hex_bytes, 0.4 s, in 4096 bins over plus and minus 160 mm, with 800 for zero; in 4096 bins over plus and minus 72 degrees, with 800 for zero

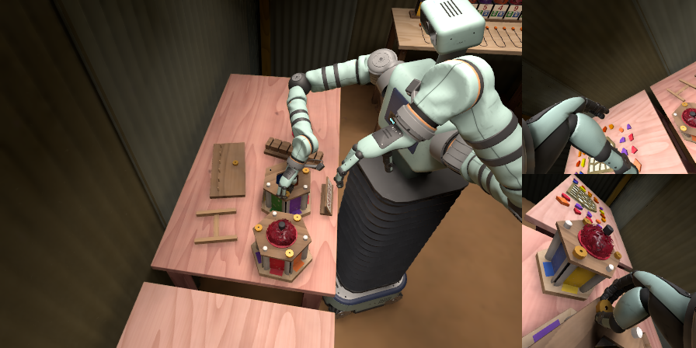R 63 966 738, 0 100 0, -73 0 -68, 17, tips 12 24 104, 20 52 104, 6 56 105. L 174 458 393, 0 100 0, 97 0 24, 81, tips 13 10 103, 18 -89 104, 3 -90 105. Base. Camera 1987, -3 76 66, 100 3 0

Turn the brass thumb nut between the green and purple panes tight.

7FE8017F48037F2796BC27816BF86981A87881D8208D78418027FB801800800800000800800800800800800800800800800800800
